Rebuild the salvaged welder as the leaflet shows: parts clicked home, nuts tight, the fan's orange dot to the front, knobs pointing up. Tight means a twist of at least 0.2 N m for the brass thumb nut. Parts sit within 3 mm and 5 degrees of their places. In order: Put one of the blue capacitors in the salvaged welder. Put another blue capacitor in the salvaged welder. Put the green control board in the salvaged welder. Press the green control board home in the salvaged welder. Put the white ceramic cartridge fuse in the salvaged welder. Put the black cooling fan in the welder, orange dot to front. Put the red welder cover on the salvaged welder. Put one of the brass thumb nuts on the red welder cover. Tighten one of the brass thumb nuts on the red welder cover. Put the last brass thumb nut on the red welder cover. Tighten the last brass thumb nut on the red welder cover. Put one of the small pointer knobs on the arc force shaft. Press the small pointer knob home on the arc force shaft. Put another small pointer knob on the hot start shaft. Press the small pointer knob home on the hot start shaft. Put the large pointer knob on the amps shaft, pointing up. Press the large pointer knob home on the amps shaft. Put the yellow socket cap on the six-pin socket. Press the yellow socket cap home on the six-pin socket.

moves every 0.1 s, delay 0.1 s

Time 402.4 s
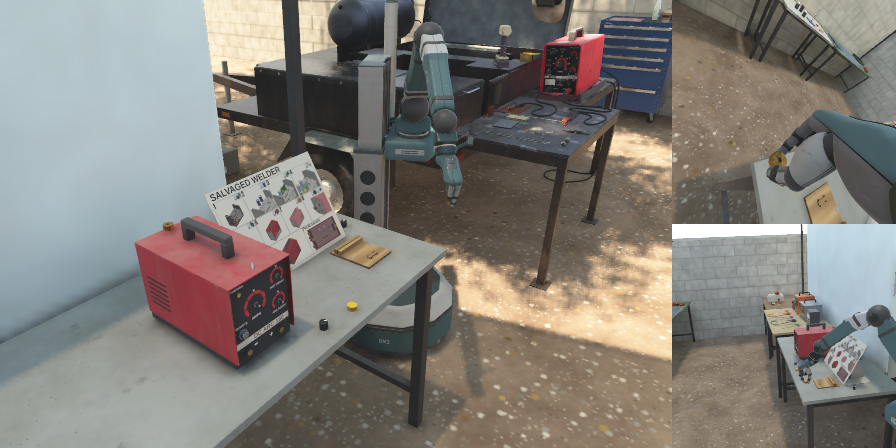C526 R586662610499599512507512401010t516529624i515562625m507545563e575557705

R500500500 B500500525
B500500512
R499500500
hold
hold
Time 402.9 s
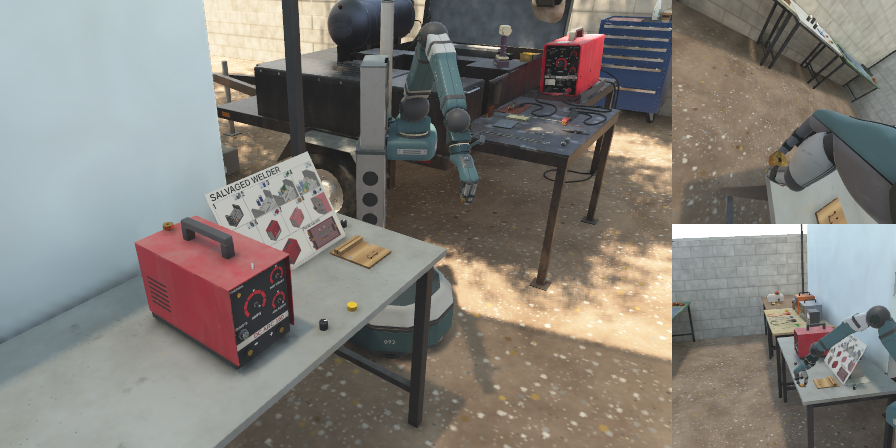C526 R595662612498599512513512402010t516529624i515562625m507545563e580557706

hold
hold
B503500498
B507500494
B511500489
B514500485
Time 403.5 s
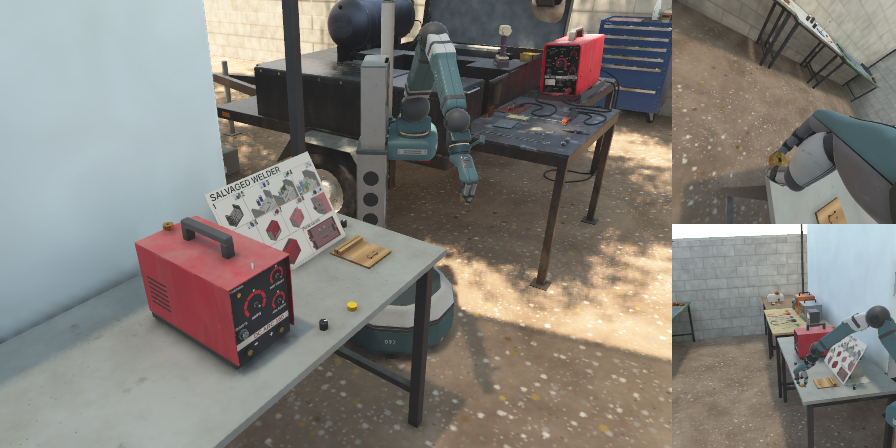C526 R595662612498599512512512401010t516529624i515562625m507545563e580557706

B518500482
B522500478
R500500500 B526499474
B529499470
R499500500t500515496 B533499468
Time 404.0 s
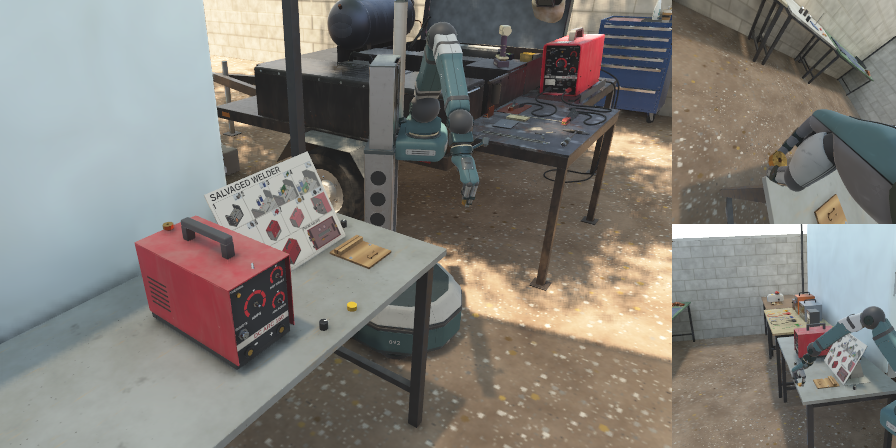C526 R595662609499599512506512401010t516529624i515562625m507545563e587557703

B536499466
B540499461
B543498457
B546498453
B549498451
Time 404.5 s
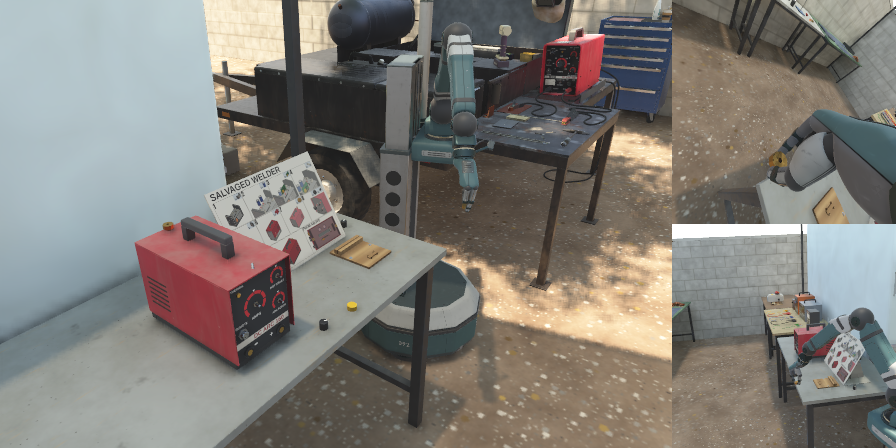C526 R594662601501599512491512401010t515529624i515562625m507545563e599557696

B552497450
R499500500 B555497445
B558497444
B560497442
B563496438
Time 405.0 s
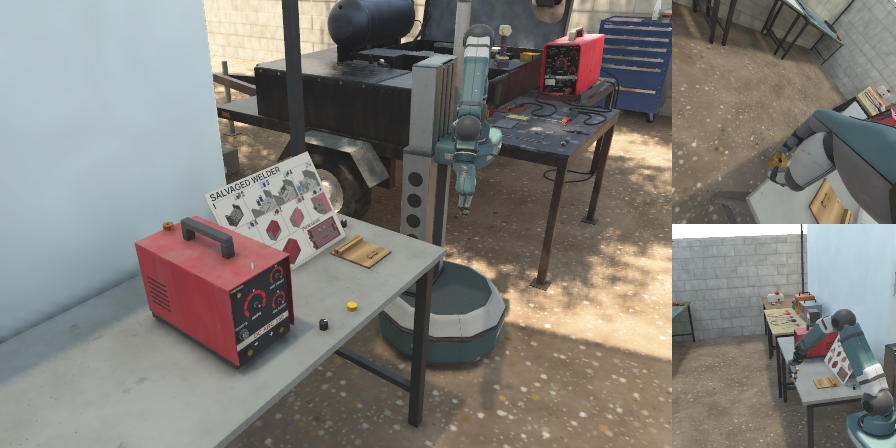C526 R590662592503599512474512404010t515529624i515562625m507545563e614557683

B565496436
B567496435
B568495433
B570495430
B572495430
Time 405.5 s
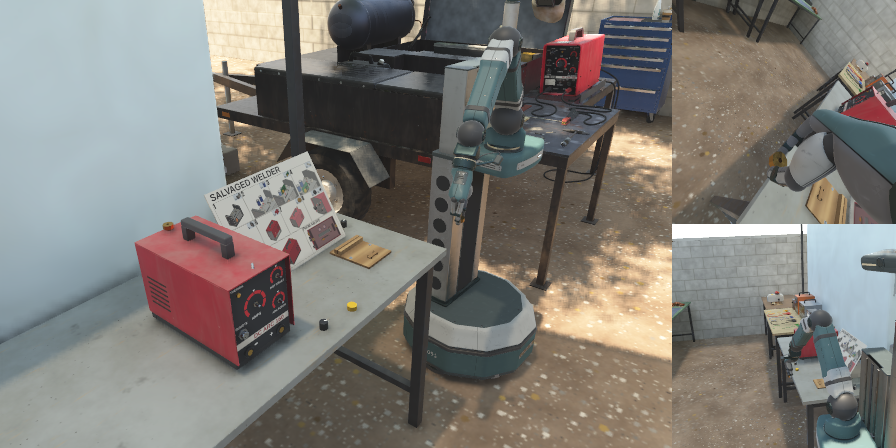C526 R583662580506599511450512414010t515529624i515562625m507545563e628557663

R500500499 B574495430
B575494427
B576494426
B576494426
B577494426
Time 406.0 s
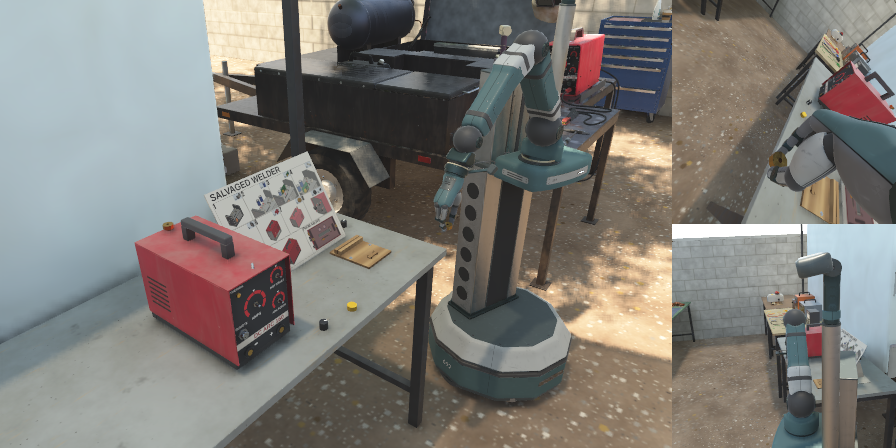C526 R574662570508599509431512429010t515529624i515562625m507545563e639557638

B577494425
B578494425
B578494425
B577494425
B577494425
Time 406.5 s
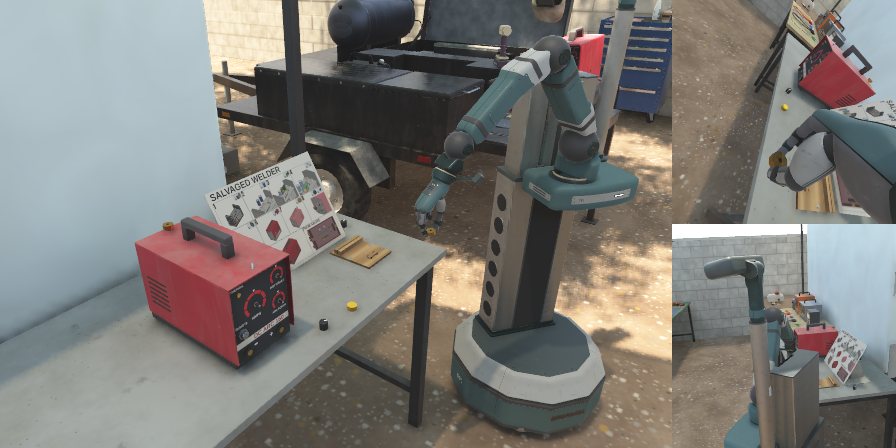C526 R559662561510599506412512454010t515529624i515562625m507545563e642557608

B576494426
B576494427
B575494429
B574495431
B573495432
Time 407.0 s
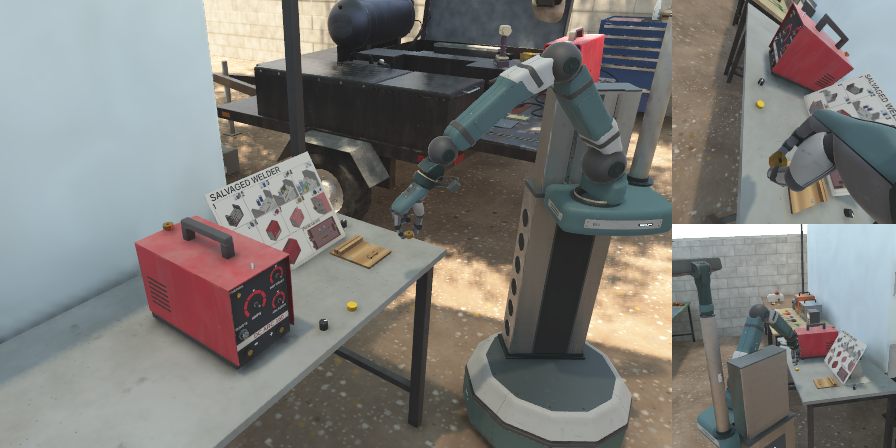C526 R544662559512599503403512481010t515529624i515562625m507545563e637557580

B571495433
B569495435
B567496437
Rt502516495 B565496439
B563496441
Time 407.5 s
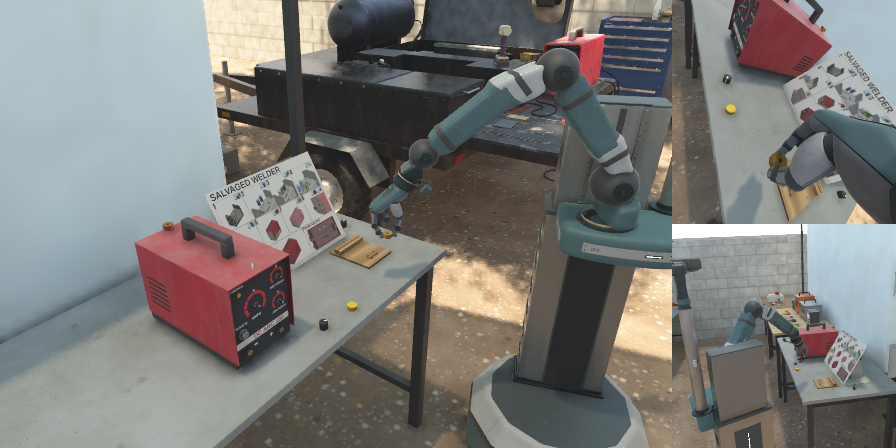C526 R530662559512599500401512507010t515529624i515562625m507545563e625557556

B561496443
B559497447
B556497449
B553498451
B550498454
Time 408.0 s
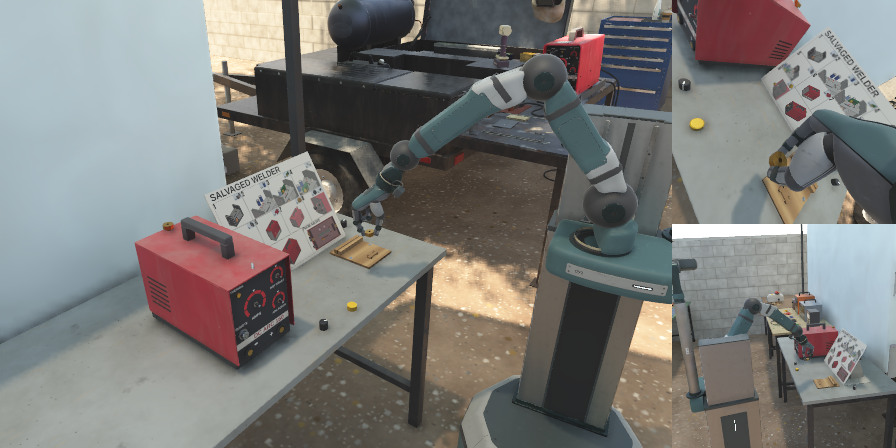C526 R518662563512599497405512528010t515529624i515562625m507545563e611557539

R500500500 B547498457
B544498459
B541499463
B538499466
B535499468
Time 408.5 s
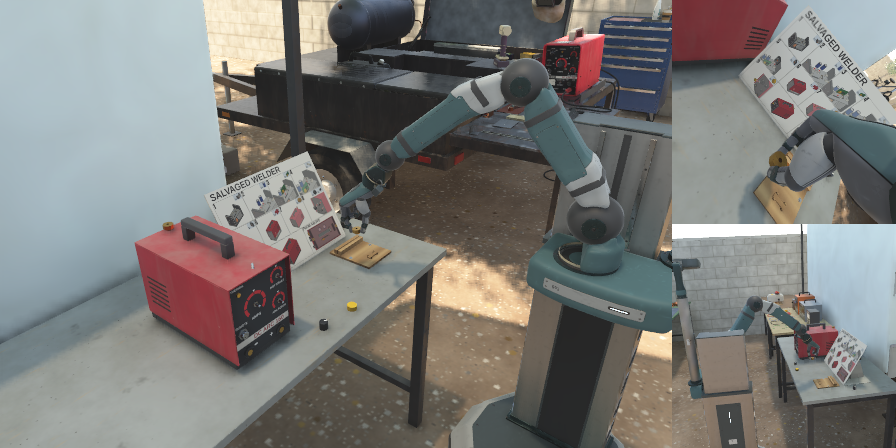C526 R510662567511599495411512544010t515529624i515562625m507545563e597557528

B531499471
R500500500 B527500476
B523500480
B520500482
R500499499 B516500484
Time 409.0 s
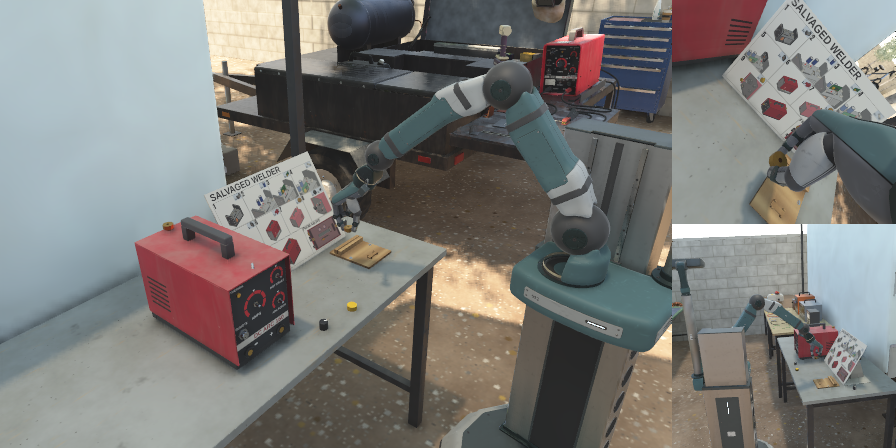C526 R505662570510599494416512553010t515529624i515562625m507545563e587557522

B512500487
B508500490
B505500493
hold
hold
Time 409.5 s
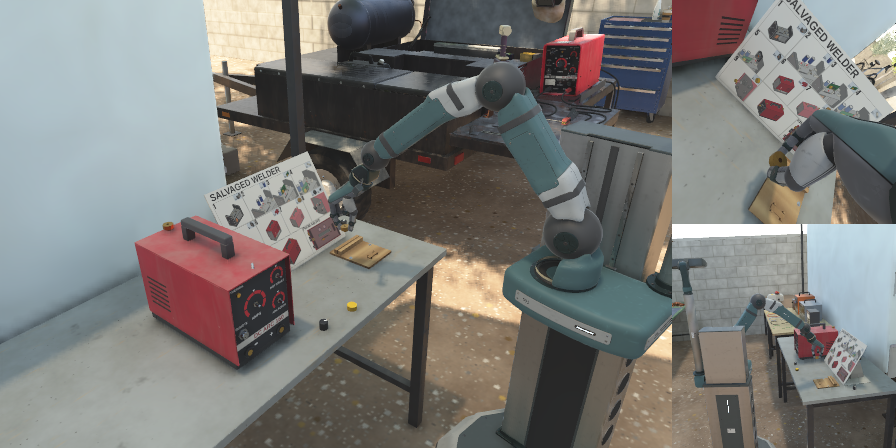C526 R503662571510599493418512556010t515529624i515562625m507545563e583557519

hold
R491492487500497501500 B500500500
R481484473501493501500
R473477463501491501500
R469474458501490502500
